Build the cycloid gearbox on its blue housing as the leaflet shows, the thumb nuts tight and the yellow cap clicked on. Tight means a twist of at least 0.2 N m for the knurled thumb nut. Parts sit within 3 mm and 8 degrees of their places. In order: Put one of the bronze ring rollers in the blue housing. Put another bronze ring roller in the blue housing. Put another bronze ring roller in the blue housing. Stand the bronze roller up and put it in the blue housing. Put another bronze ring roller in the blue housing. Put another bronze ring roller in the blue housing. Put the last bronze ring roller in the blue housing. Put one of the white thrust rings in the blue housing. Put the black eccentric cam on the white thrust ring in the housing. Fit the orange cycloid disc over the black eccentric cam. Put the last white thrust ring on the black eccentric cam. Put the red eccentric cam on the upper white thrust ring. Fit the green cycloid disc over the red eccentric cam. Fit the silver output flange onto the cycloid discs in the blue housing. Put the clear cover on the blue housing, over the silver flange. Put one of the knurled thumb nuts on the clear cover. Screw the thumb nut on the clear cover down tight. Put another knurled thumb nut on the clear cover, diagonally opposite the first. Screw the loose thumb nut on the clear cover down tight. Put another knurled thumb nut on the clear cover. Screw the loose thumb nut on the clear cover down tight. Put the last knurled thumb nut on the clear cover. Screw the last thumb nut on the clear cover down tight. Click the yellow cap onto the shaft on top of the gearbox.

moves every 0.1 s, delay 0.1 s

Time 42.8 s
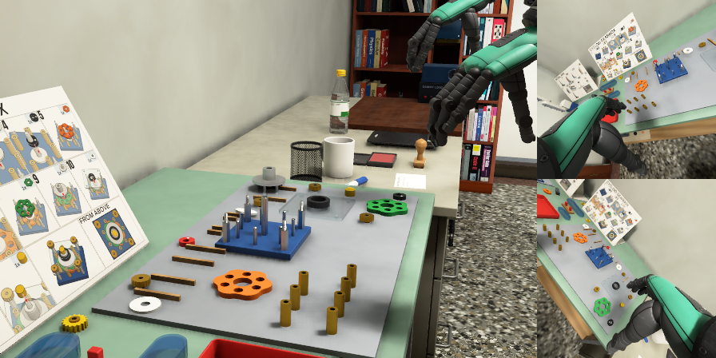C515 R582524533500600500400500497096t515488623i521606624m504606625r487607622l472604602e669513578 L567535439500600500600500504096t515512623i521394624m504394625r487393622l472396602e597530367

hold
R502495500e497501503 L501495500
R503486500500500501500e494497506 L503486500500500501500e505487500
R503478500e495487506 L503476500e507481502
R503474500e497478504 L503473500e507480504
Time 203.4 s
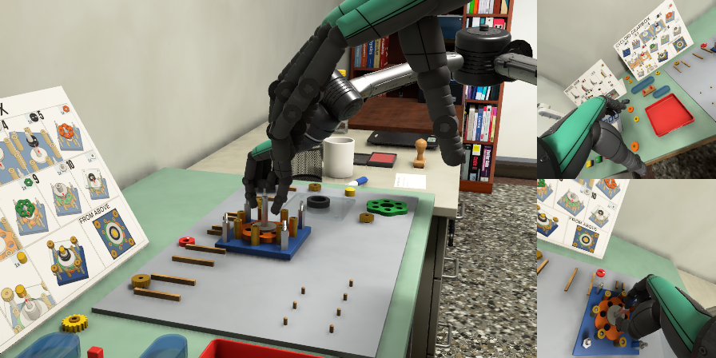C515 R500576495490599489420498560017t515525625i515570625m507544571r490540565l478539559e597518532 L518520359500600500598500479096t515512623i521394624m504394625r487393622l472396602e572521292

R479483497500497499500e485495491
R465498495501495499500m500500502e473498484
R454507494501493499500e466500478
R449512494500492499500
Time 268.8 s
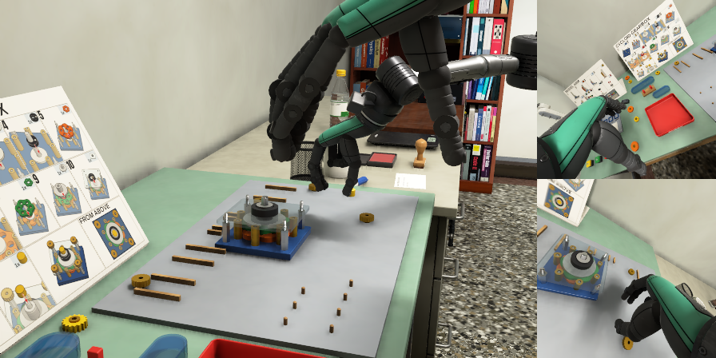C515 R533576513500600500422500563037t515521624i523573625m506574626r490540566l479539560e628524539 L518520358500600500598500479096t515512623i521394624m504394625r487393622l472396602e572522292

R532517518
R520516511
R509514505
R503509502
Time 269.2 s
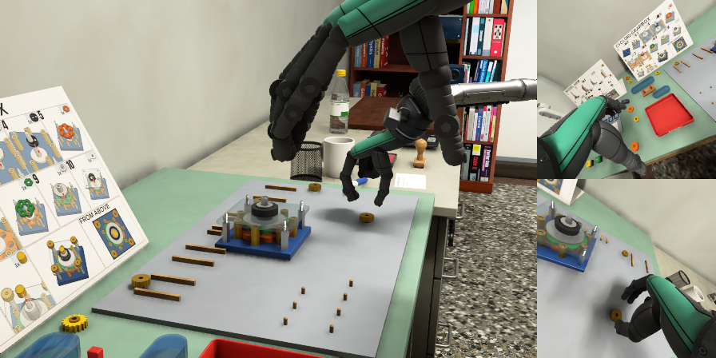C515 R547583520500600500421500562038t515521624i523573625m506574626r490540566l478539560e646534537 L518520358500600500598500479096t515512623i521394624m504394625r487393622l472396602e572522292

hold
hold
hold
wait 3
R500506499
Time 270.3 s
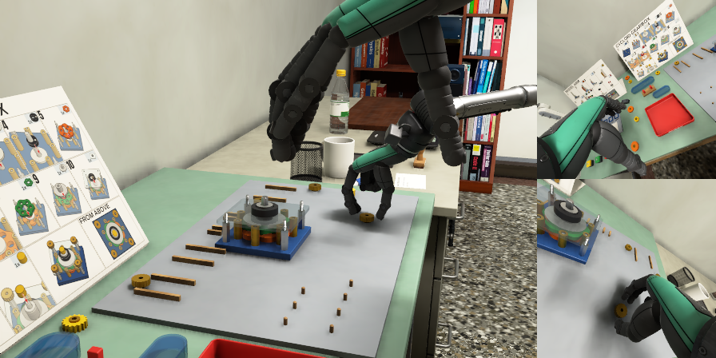C515 R547590520500600500421501562038t515521624i523573625m506574626r490540566l478539560e646534537 L518520358500600500598500479096t515512623i521394624m504394625r487393622l472396602e572522292

hold
hold
Rt500501500i500498500m500497499
Rt500504500i500496500m500494499
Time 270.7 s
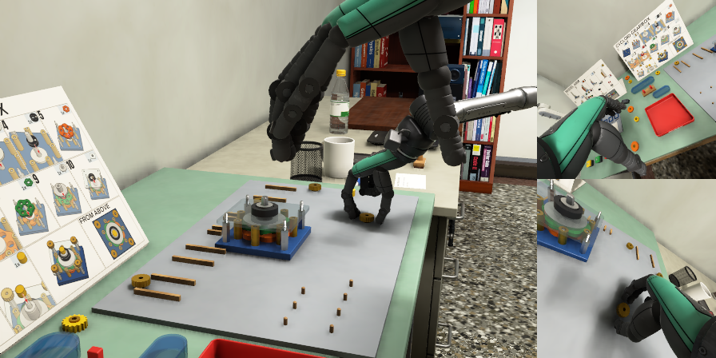C515 R547591520500600500422500562038t515521624i523573625m506574626r490540566l478539560e646534537 L518520358500600500598500479096t515512623i521394624m504394625r487393622l472396602e572522292

Rm500495500
Ri500496500m500496500
Rt500503500i500496500m500496500
Ri500496500m500495500
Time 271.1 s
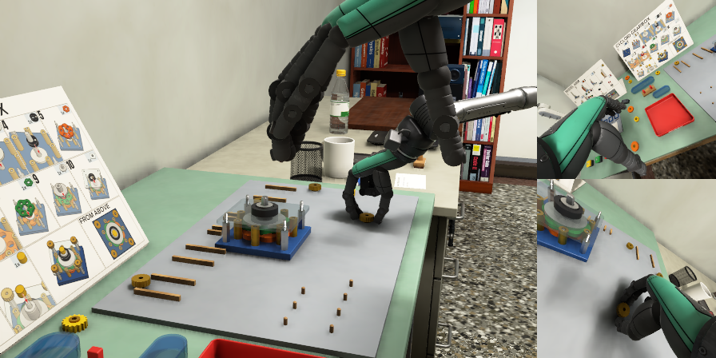C515 R547591520500600500422500562029t515524624i523568625m506568625r490540566l478539560e646534537 L518520358500600500598500479096t515512623i521394624m504394625r487393622l472396602e572522292

Rt500503500i500496500
Rt500503500i500496500m500496500
Ri500496500m500495500
Rt500499500i501500500m501500500
Rt500506499i500498499m500498499r500500499l500500499
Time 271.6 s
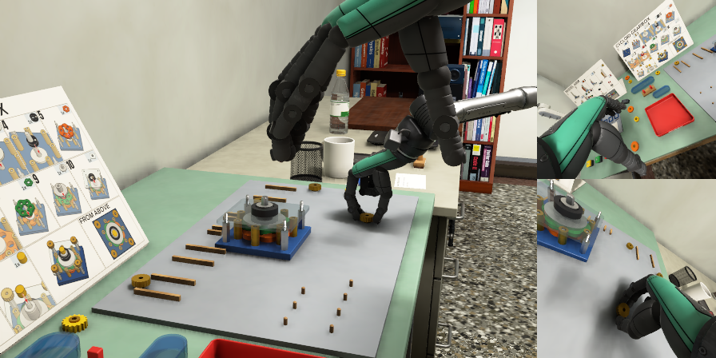C515 R547591520500600500422500562022t515527624i523564625m506563625r490540566l478539560e646534537 L518520358500600500598500479096t515512623i521394624m504394625r487393622l472396602e572522292

Rt501513497i499495498m500496497r500500497l501500497
Rt501517496i499493498m500493497
Ri499493498m500493497r500500497
Rt501516496i499491498m500492498r500500497l501500497
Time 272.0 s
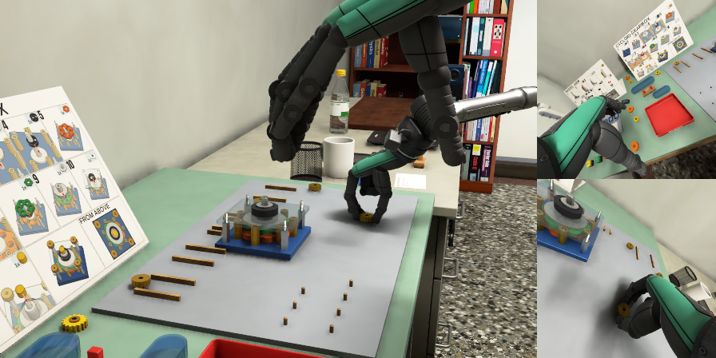C515 R547591520500600500422501562019t515528624i524563625m506562625r490540564l479539557e646534537 L518520358500600500598500479096t515512623i521394624m504394625r487393622l472396602e572522292

Rm499492497
Rr500500497
R500498500r500500497l500500498
R498490499
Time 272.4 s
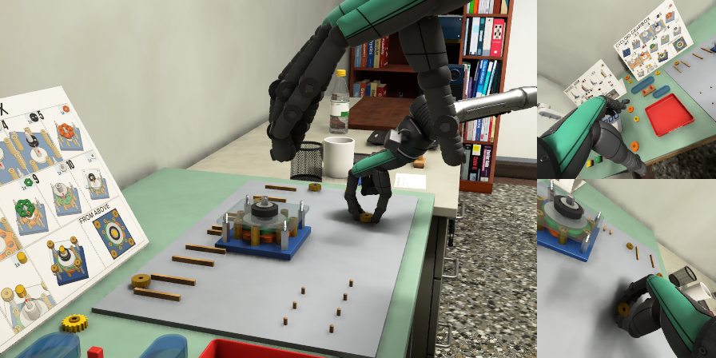C515 R547591520500600500422500562018t515529624i524563625m506562625r490540561l479539555e646534537 L518520358500600500598500479096t515512623i521394624m504394625r487393622l472396602e572522292

R494480496
R482475489r500501498l500501498
R470474482500499501500
R462474477
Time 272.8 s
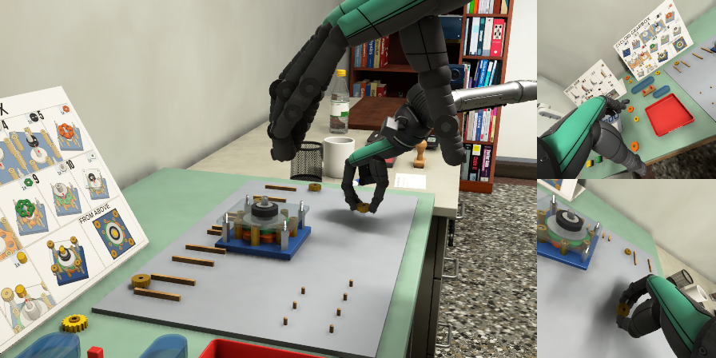C515 R544584518500600500422500562018t515529624i524563625m506562625r490540558l479540553e642532538 L518520359500600500598500479096t515512623i521394624m504394625r487393622l472396602e572522292

R459473476500499501500
R458473475500498501500r500501499l500501499e449472496
R461476476e454473490
R467485480500499501500e462479490
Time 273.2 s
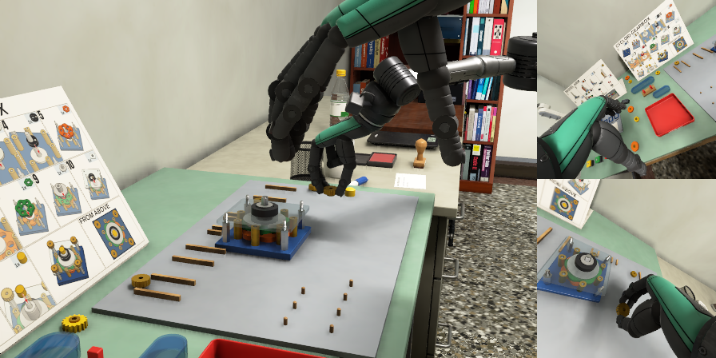C515 R526574509499600500420500560018t515529624i524563625m506562625r490541557l479541551e620521538 L518520359500600500598500479096t515512623i521394624m504394625r487393622l472396602e572522292

R475495485t502516495r499502499l500501500e472488491
R486505492
R495511498
R500509500
